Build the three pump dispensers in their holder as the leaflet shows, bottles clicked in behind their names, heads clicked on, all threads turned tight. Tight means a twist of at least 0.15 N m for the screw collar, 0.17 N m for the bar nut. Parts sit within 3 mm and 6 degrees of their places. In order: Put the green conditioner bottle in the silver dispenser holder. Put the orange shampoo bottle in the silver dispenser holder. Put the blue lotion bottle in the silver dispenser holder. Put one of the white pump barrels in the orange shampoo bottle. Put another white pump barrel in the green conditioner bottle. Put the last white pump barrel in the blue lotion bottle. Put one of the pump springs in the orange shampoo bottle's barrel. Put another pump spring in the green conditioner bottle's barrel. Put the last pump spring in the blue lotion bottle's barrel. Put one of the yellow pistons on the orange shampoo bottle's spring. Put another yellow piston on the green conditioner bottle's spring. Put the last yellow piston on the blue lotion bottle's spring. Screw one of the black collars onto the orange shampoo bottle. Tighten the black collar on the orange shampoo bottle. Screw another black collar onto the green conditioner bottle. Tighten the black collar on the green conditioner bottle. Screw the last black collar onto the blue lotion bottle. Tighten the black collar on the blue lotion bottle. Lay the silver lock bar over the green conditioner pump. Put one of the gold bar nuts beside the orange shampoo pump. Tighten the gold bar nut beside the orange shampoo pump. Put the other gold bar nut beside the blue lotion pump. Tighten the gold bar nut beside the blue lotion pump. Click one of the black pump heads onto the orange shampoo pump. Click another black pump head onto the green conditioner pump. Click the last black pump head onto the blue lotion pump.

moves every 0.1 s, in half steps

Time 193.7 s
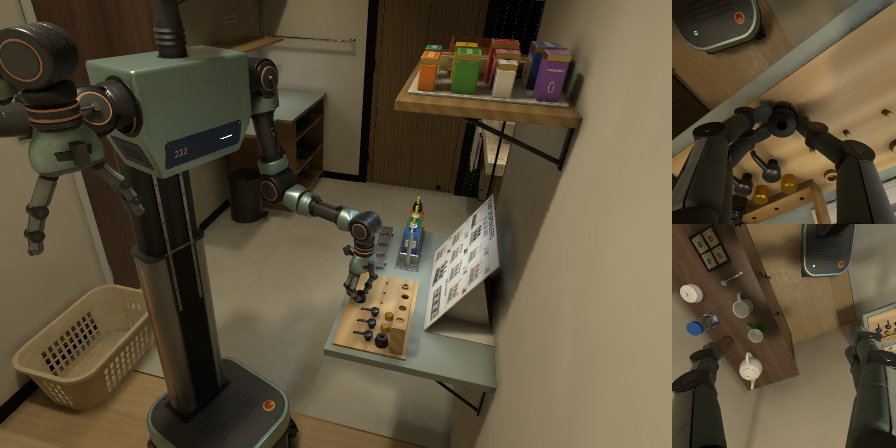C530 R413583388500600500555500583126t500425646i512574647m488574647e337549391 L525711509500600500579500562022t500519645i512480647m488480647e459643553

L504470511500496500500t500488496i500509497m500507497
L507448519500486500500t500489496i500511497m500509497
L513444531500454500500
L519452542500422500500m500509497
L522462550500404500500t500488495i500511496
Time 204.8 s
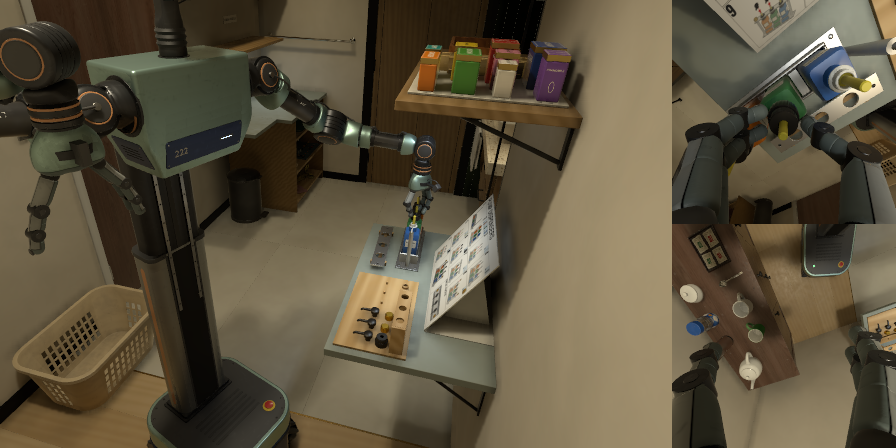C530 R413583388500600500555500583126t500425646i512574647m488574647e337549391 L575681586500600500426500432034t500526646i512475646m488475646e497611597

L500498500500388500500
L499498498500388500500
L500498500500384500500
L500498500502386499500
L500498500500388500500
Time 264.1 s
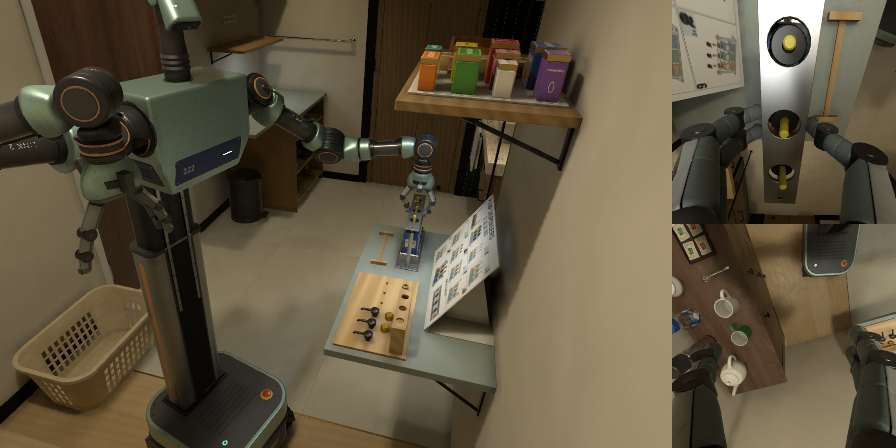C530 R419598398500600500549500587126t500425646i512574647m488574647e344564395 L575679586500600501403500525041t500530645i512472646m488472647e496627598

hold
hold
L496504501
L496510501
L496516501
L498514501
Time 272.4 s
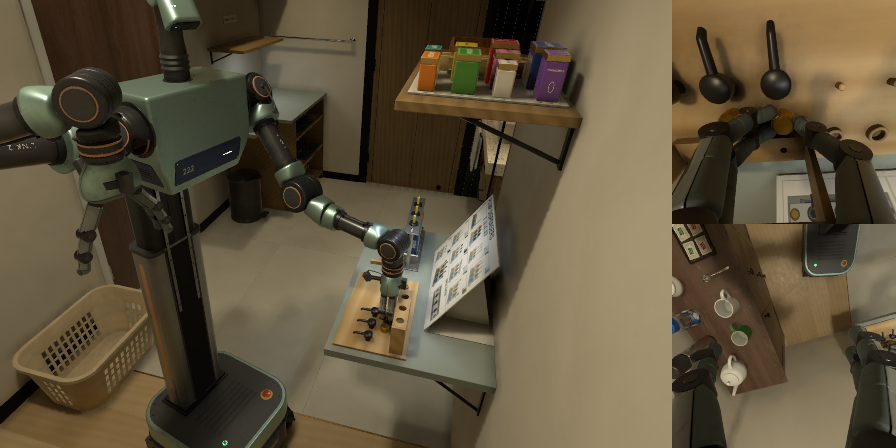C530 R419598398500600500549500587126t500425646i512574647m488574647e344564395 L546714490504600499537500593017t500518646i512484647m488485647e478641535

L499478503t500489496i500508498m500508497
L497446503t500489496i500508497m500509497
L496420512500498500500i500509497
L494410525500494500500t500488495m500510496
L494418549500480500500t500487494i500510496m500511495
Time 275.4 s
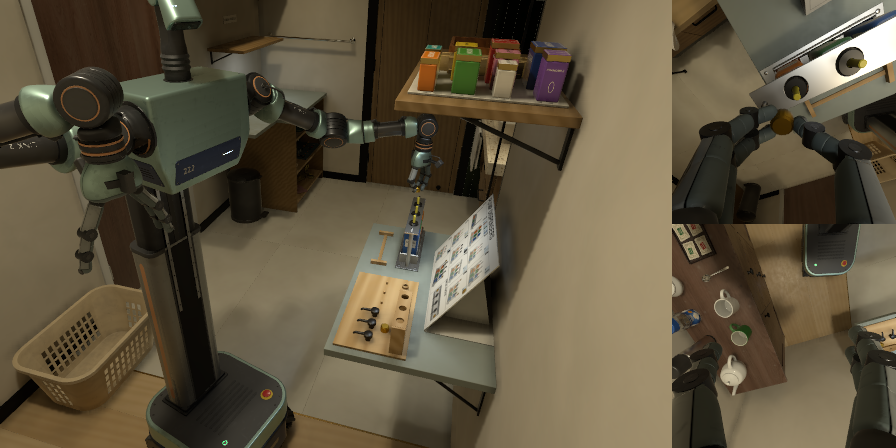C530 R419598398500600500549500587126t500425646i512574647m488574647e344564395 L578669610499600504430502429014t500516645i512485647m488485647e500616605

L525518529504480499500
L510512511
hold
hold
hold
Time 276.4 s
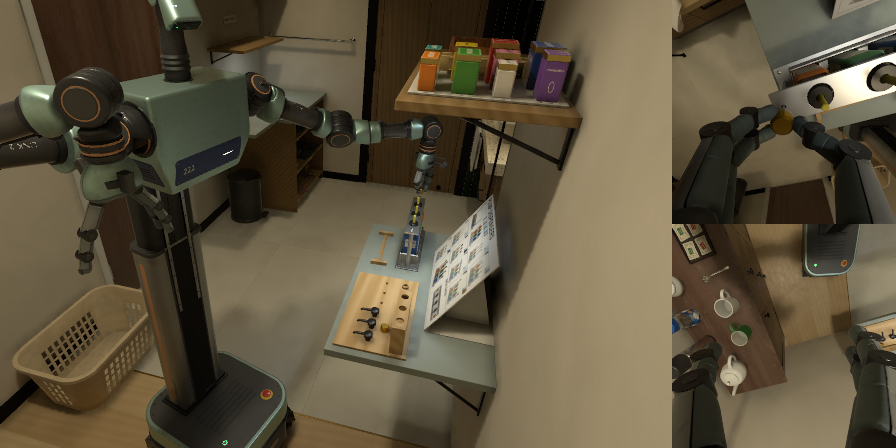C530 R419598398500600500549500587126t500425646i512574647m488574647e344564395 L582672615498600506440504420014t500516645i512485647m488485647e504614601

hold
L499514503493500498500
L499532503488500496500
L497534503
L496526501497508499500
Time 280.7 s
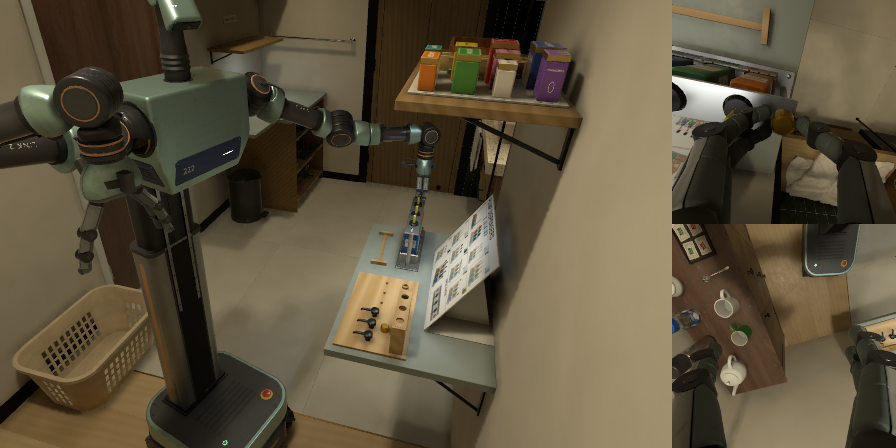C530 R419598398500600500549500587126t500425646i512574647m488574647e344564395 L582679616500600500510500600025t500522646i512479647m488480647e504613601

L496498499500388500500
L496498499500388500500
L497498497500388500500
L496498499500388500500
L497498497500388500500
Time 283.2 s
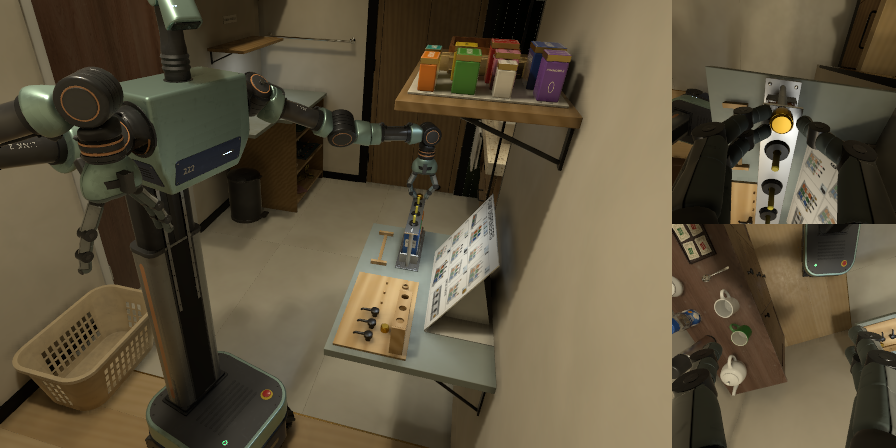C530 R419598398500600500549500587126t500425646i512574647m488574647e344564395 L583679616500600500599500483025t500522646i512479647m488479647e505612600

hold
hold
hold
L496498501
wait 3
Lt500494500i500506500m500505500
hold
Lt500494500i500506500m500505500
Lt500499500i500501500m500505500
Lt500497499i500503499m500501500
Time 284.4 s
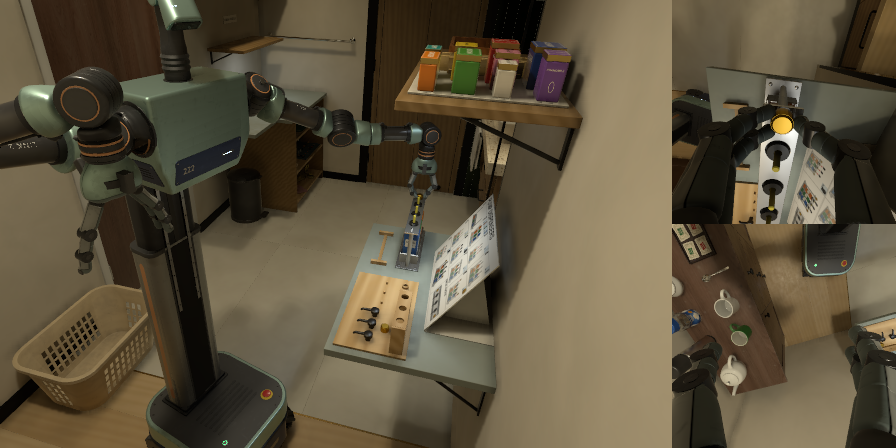C530 R419598398500600500549500587126t500425646i512574647m488574647e344564395 L583678616500600500599500483017t500518646i512483647m488484647e505612600

Lt500492496i500507497m500505498
Lt500486494i500511496m500508496
Lt500483493i500513495m500511495
L497498499500524500500
L497500499500566500500
L497500499500598500500
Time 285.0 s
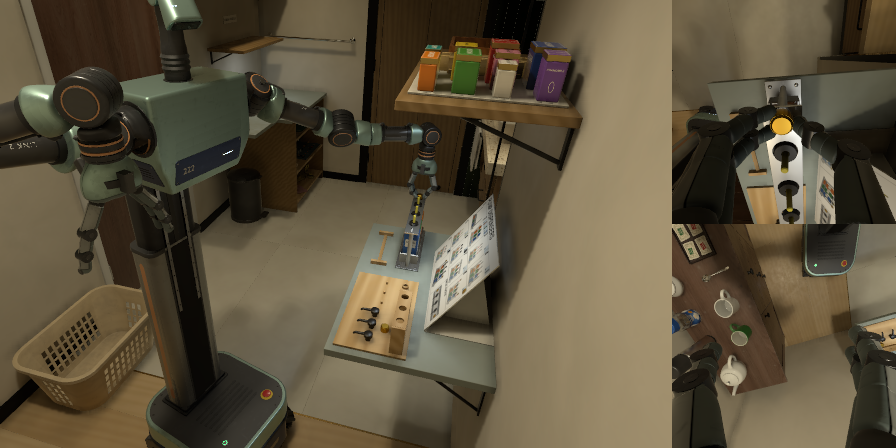C530 R419598398500600500549500587126t500425646i512574647m488574647e344564395 L583679616500600500589500454014t500516645i512484647m488485646e506612599

L496500499499612498500
L496500499499612498500
L496500501500612500500
L496500501500612500500
L496500501500612500500
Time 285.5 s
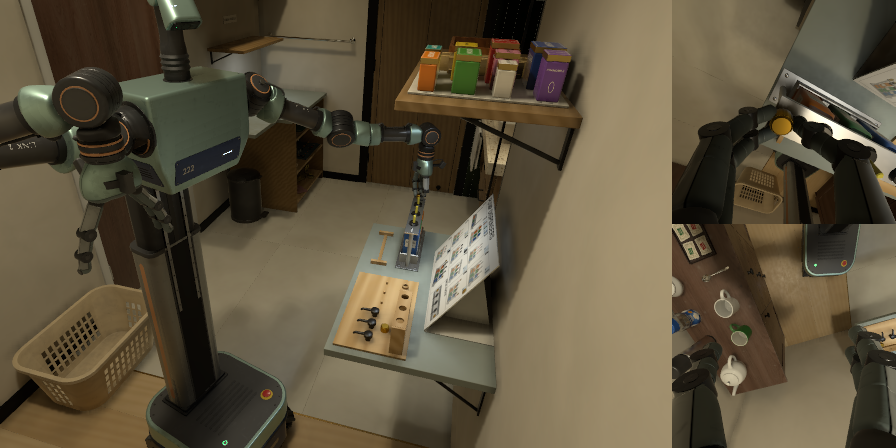C530 R419598398500600500549500587126t500425646i512574647m488574647e344564395 L582679615500600500509500400014t500516645i512484647m488485646e505613600

L496500501500612500500
L496500501500614500500
L496500501499612498500
L496500501500612500500
L497500503500612500500
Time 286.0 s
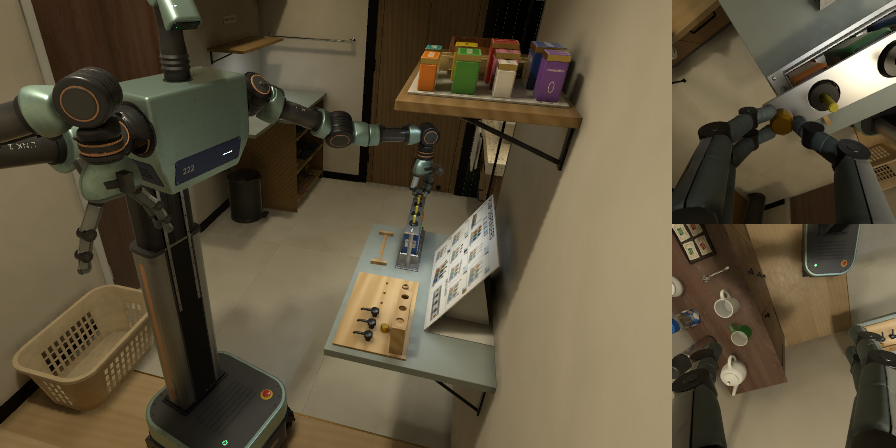C530 R419598398500600500549500587126t500425646i512574647m488574647e344564395 L582679616500600500421500439014t500516645i512484647m488485646e504614601

L497500503500612500500
L497500503500614500500
L499500503500612500500
L499500503500612500500
L499500503500610500500
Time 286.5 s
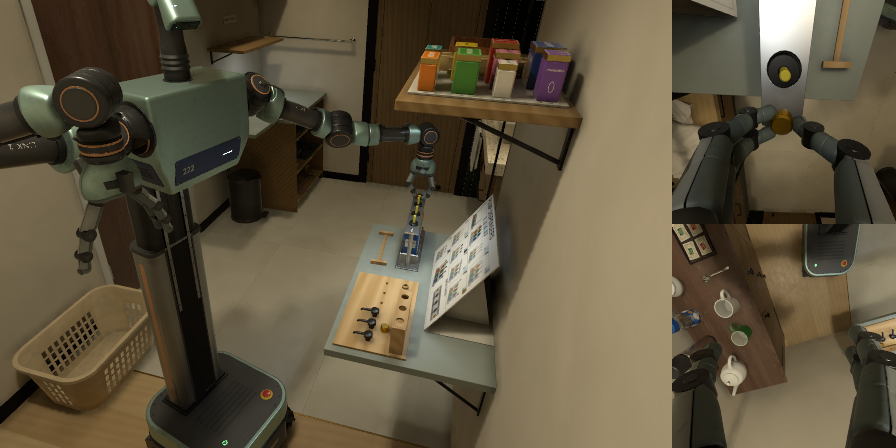C530 R419598398500600500549500587126t500425646i512574647m488574647e344564395 L582679616500600500403500525014t500516645i512484647m488485646e504614601

L499500503500612500500
L499500503500612500500
L499500503500612500500
L498500501500614500500
L500500500500614500500
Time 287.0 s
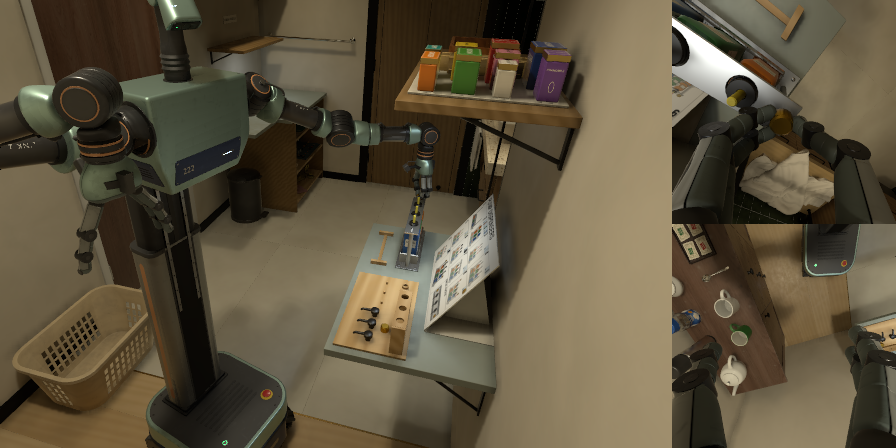C530 R419598398500600500549500587126t500425646i512574647m488574647e344564395 L582679617500600500479500598014t500516645i512484647m488485646e504613601

L500500500500614500500
L500500500500612500500
L500500500502612499500
L500500500502614499500
L498500501500612500500
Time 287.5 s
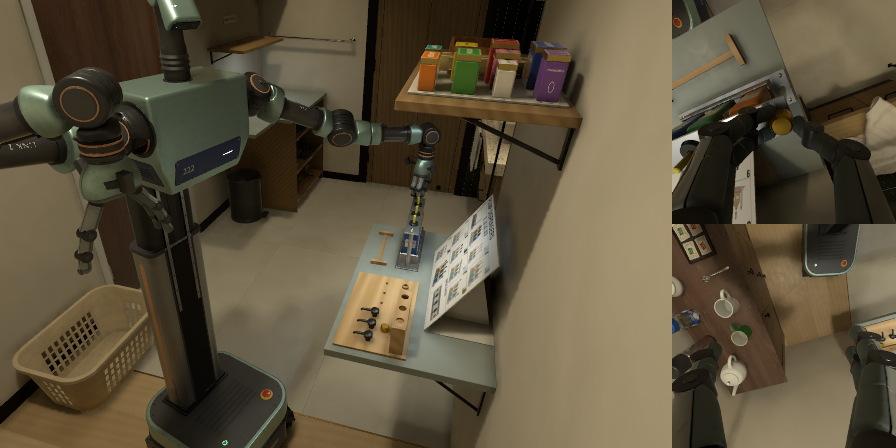C530 R419598398500600500549500587126t500425646i512574647m488574647e344564395 L583679616500600500564500577014t500516645i512484647m488485646e506612599

L498500501500588500500
L498500501500546500500
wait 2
Lt500489496i500510497m500508498
Lt500496499i500503499m500503499
Lt500501500i500499500m500499500
L496500501500500500500t500502500i500498500m500498500
Lt500503500i500497500m500497500
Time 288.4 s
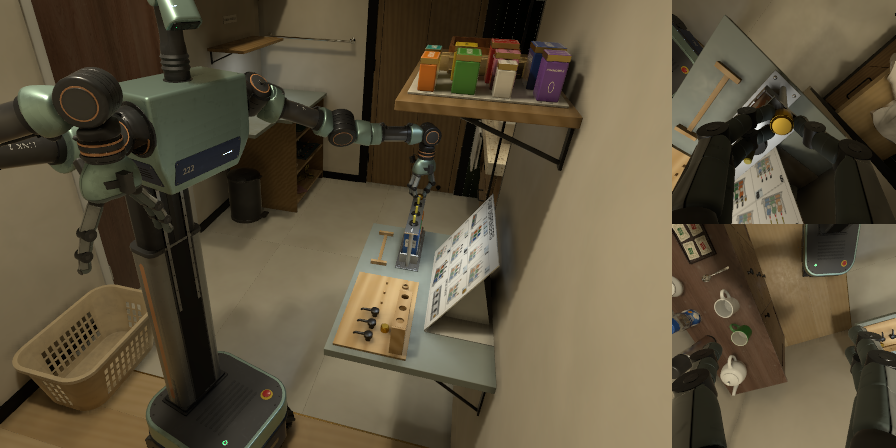C530 R419598398500600500549500587126t500425646i512574647m488574647e344564395 L583679616500600500589500545017t500517646i512483647m488484646e506612599

Lt500503500i500497500m500497500
hold
L498496501m500499500
L498496501499492498500
L498496501500456500500
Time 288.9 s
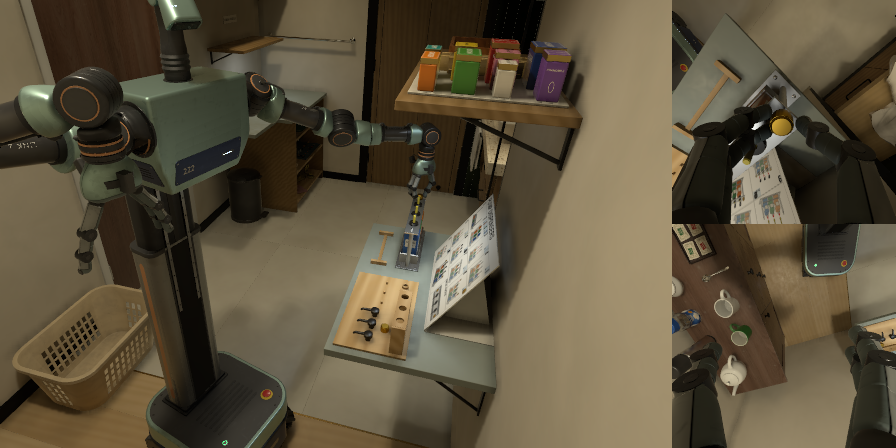C530 R419598398500600500549500587126t500425646i512574647m488574647e344564395 L583679616500600500587500550024t500521646i512480647m488481646e506612599

L496496501500414500500t500501500
L496496501500392500500m500499501
L494496502500388500500
L494494500500390500500m500499500
L494496500500388500500
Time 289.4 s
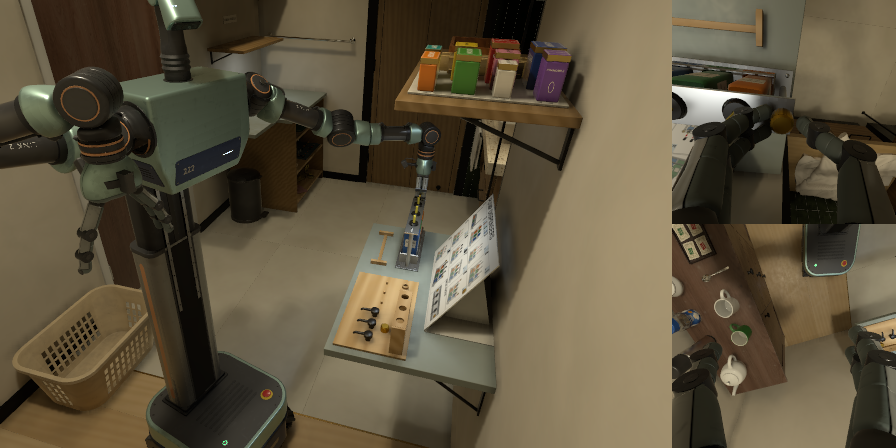C530 R419598398500600500549500587126t500425646i512574647m488574647e344564395 L583679617500600500509500600025t500522646i512480647m488480647e505613600

L494498502500388500500
L496498499500386500500
L496498499500388500500
L495498498500388500500
L496498499500388500500
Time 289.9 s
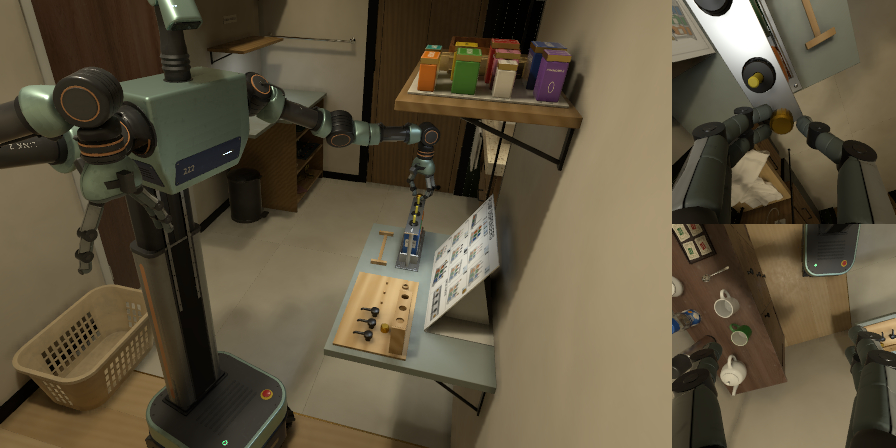C530 R419598398500600500549500587126t500425646i512574647m488574647e344564395 L582679616500600500421500561025t500522646i512480647m488480646e504613601

L497498499500386500500
L497498499500386500500
L497498497500388500500
L497498497500390500500
L497498497499390498500
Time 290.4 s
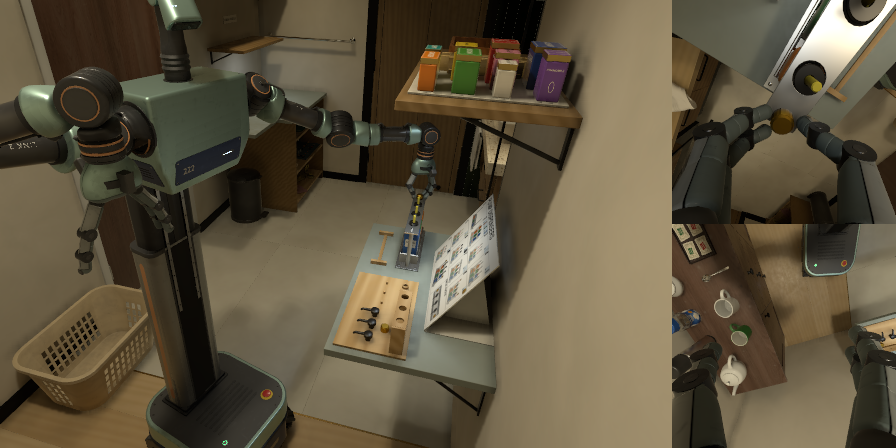C530 R419598398500600500549500587126t500425646i512574647m488574647e344564395 L582679616500600500407500464025t500522646i512480647m488480646e504613601

L497498499499390498500
L498498501500388500500
L500498500500388500500
L501498497500388500500
L499498498500390500500
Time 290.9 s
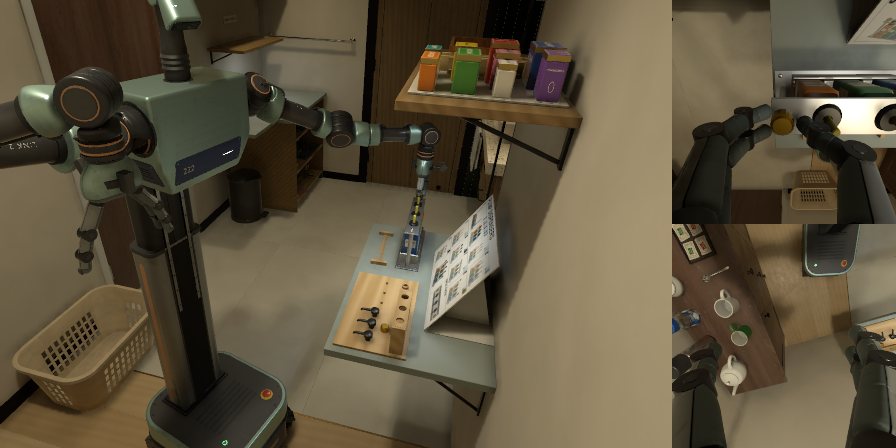C530 R419598398500600500549500587126t500425646i512574647m488574647e344564395 L582679615500600500470500405025t500522646i512480647m488480646e504613600

L500496500500388500500
L499496503500386500500
L499498503500388500500
L498498501500386500500
L498498501500390500500
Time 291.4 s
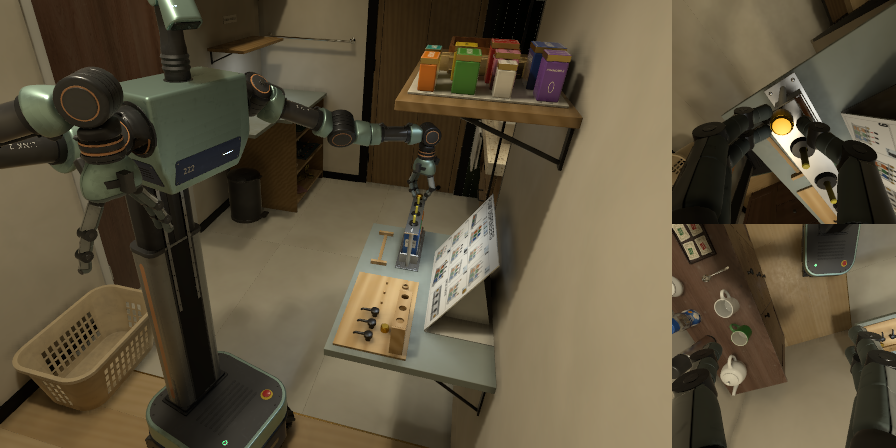C530 R419598398500600500549500587126t500425646i512574647m488574647e344564395 L583679616500600500565500424025t500522646i512480647m488480646e505613600

L499498503500388500500
L499498503500396500500
L498498501500434500500
L498496501500474500500
hold
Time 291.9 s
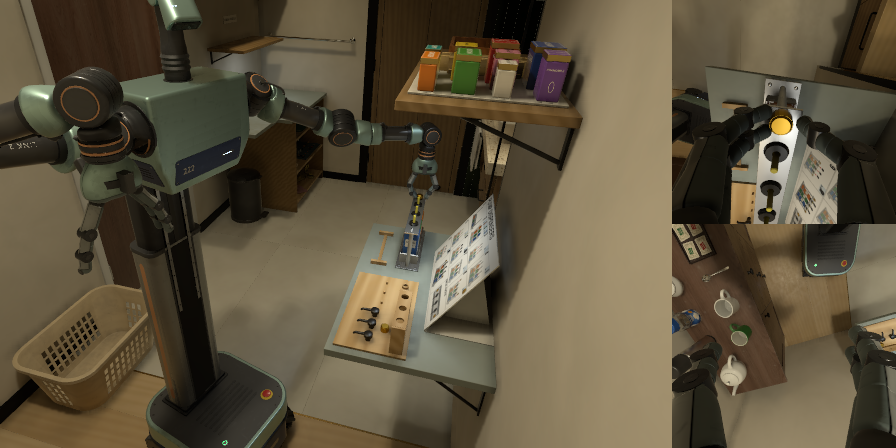C530 R419598398500600500549500587126t500425646i512574647m488574647e344564395 L583679616500600500599500484025t500522646i512480647m488480646e506612599

hold
Lt500495500i500505500m500504500
Lt500494500i500506500m500505500
Lt500494500i500506500
Lt500494500i500501500m500499500
Lt500496498i500504498m500503499
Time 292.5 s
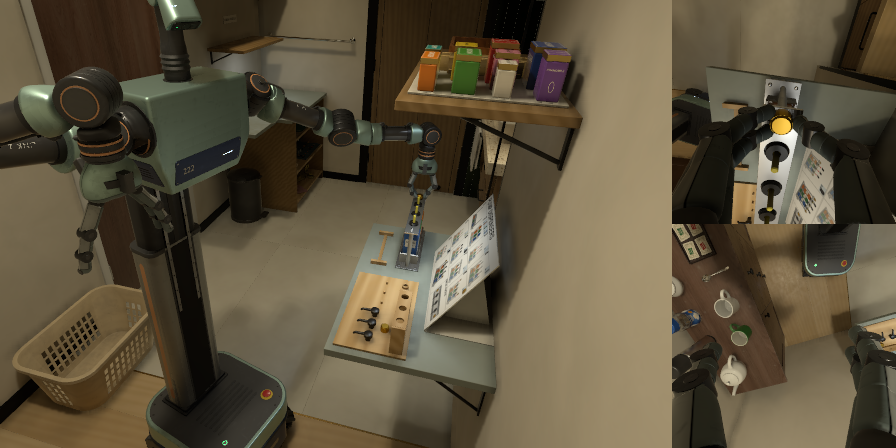C530 R419598398500600500549500587126t500425646i512574647m488574647e344564395 L583679616500600500599500484017t500516647i512483648m488481647e506612599

Lt500491496i500508497m500507498
Lt500486493i500513495m500513496
L496498499t500485493i500514495
L496498499500506500500m500512496
L496500499500544500500
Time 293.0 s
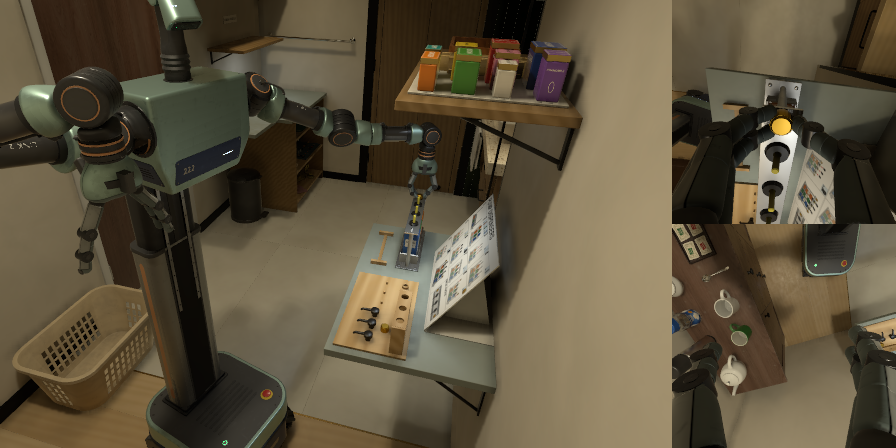C530 R419598398500600500549500587126t500425646i512574647m488574647e344564395 L583679616500600500598500479014t500515645i512485647m488484646e506612599

L495502498500586500500
L495502498499608498500
L495502498500612500500
L496502499500614500500
L494502500500614500500
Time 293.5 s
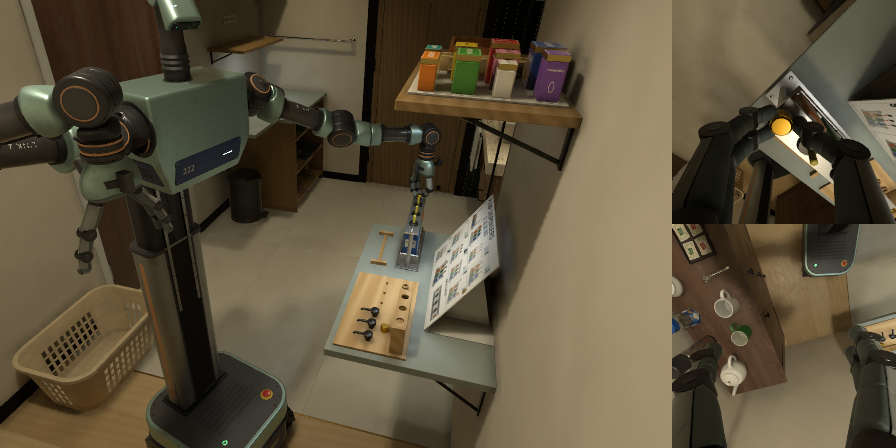C530 R419598398500600500549500587126t500425646i512574647m488574647e344564395 L583679615500600500548500412014t500515645i512485647m488484646e505612599

L494502500500612500500
L494502502500610500500
L494502502500610500500
L494502502500612500500
L495502504500612500500
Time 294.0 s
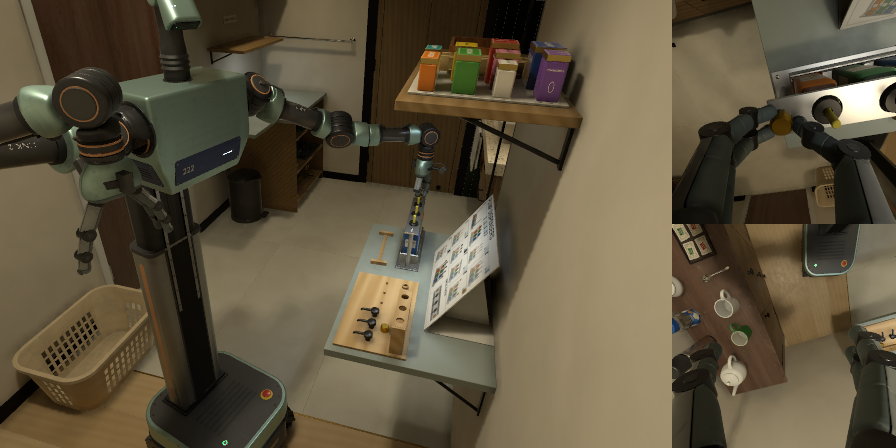C530 R419598398500600500549500587126t500425646i512574647m488574647e344564395 L582679615500600500443501418014t500515645i512485647m488484646e504614601

L495502504500612500500
L495502504500612500500
L497502503501614502500
L498502505501612502500
L498502505500612500500
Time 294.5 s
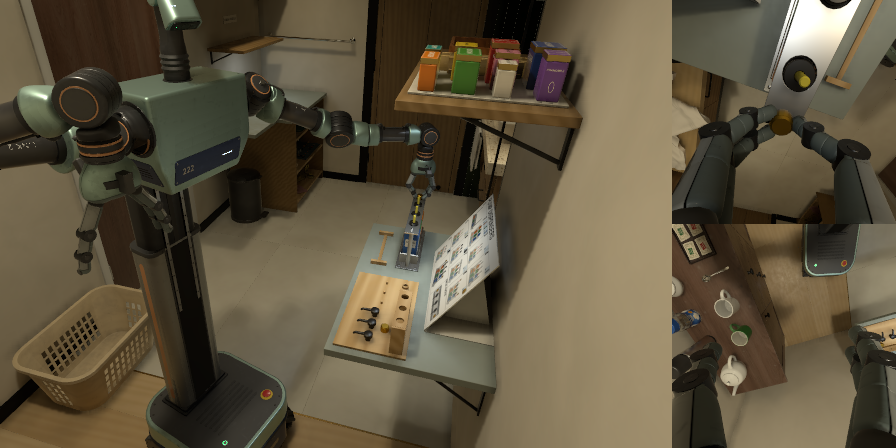C530 R419598398500600500549500587126t500425646i512574647m488574647e344564395 L582679616500600500400500504014t500516645i512485647m488484646e504614601

L498502505500612500500
L499502504500612500500
L499502504501610502500
L499502503500612500500
L501502502500612500500
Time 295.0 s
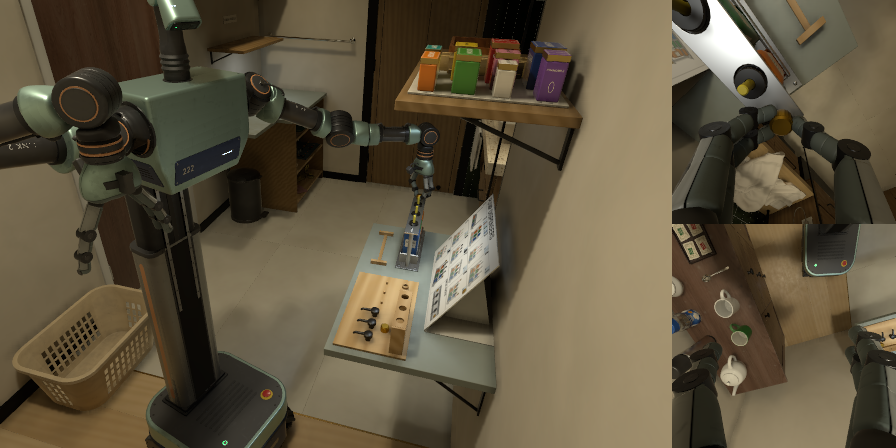C530 R419598398500600500549500587126t500425646i512574647m488574647e344564395 L582679616500600500442500581014t500516645i512485647m488484646e504613601

L501502502500612500500
L501502502500612500500
L500502500500612500500
L500502500500612500500
L500502500500614500500
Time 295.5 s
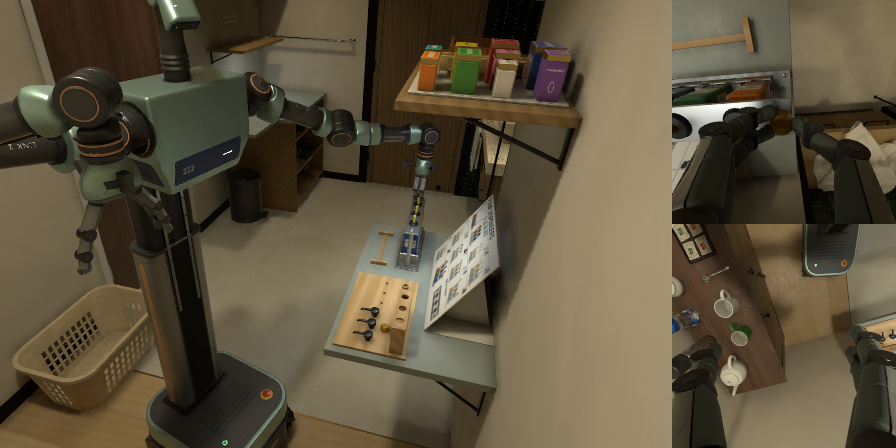C530 R419598398500600500549500587126t500425646i512574647m488574647e344564395 L583679617500600499547500588014t500515645i512485647m488484646e505612600

L499502498502612499500
L499502498502606499500
L499502498500568500500
hold
L498502501500504500500
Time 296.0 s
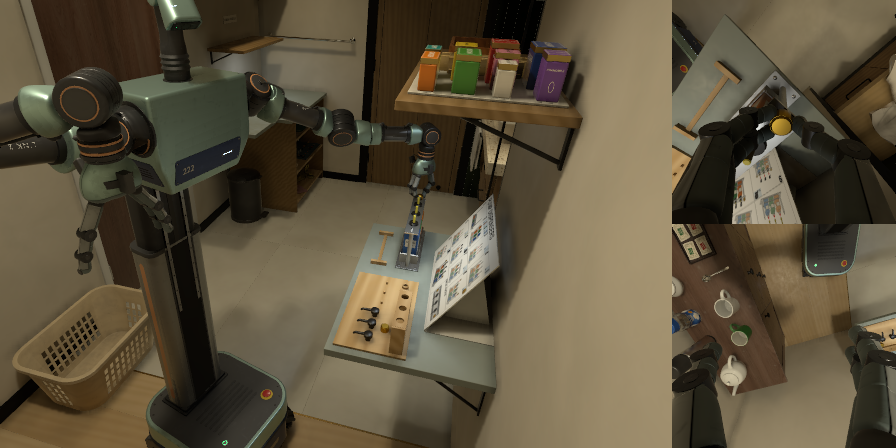C530 R419598398500600500549500587126t500425646i512574647m488574647e344564395 L583679616500600500589500546014t500516645i512485647m488484646e506612599

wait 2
Lt500489496i500509497m500509497
Lt500496499i500503499m500503499
Lt500501500i500499500m500499500
Lt500502500i500498500m500498500
Lt500503500i500497500m500497500
Lt500503500i500497500m500496500
Lt500503500i500497500
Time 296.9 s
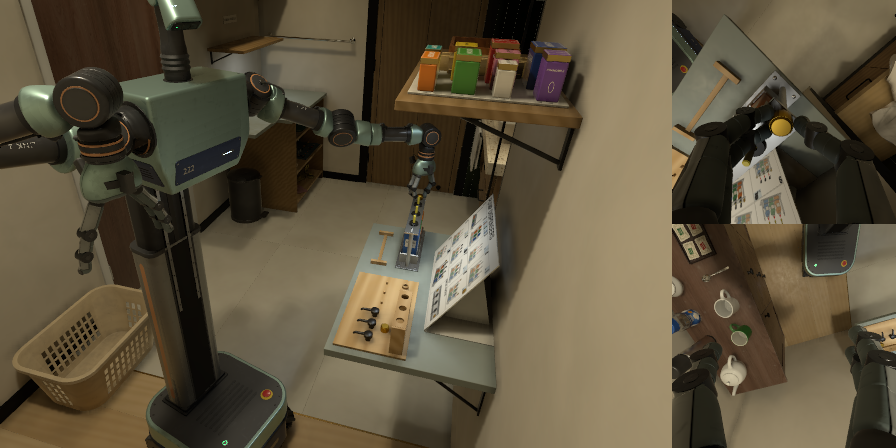C530 R419598398500600500549500587126t500425646i512574647m488574647e344564395 L583680616500600500589500546022t500519645i512481647m488480646e506612599

Lt500503500i500497500m500498500
Li500497500
Li500497500
L497498499500492500500m500499500
L496498501500456500500t500499500
L496496501500416500500m500499500
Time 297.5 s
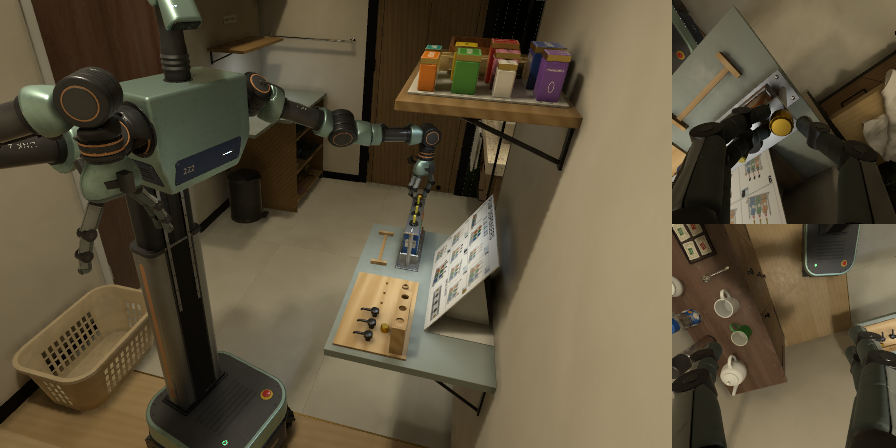C530 R419598398500600500549500587126t500425646i512574647m488574647e344564395 L583680616500600500577500564026t500521645i512478646m488479646e506612599

L494494502500392500500i500500501
L496494501500388500500t500501500i500501500m500501500
L496496499500388500500t500501500
L496498499500388500500
L496498499500390500500
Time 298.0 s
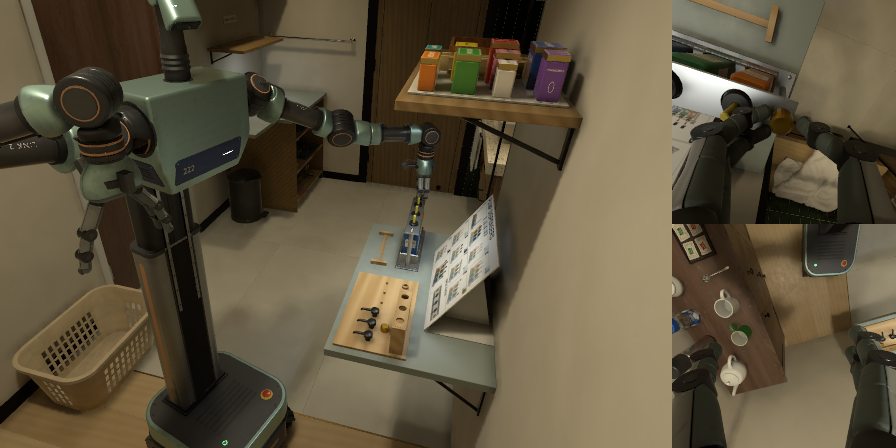C530 R419598398500600500549500587126t500425646i512574647m488574647e344564395 L583679617500600500488500599025t500521645i512479646m488479646e505612600

L496498499500388500500
L494498500500388500500
L494498500500386500500
L496496499500388500500
L497496497500386500500
